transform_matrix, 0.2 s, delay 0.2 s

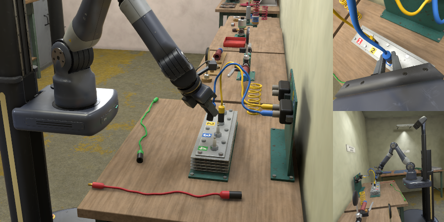R 538 -77 152, 42 49 -76, 74 -67 -3, 19. Base. Camera 673 -1360 659, -20 91 -37, 98 21 0
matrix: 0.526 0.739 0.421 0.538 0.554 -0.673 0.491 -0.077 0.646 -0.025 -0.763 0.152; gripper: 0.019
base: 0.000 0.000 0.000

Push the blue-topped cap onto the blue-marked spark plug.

matrix: 0.401 0.768 0.500 0.559 0.486 -0.641 0.594 -0.066 0.776 0.005 -0.630 0.147; gripper: 0.000
